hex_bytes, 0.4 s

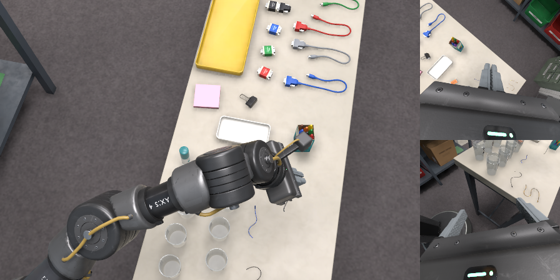R 40 1157 -99, -27 60 75, 82 -27 51, 110. L 154 924 316, 54 83 15, 27 0 -96, 2. Camera 2143, -3 92 40, 100 3 0

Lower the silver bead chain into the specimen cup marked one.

8008008008008008000006E961844B8127FA7E1F58
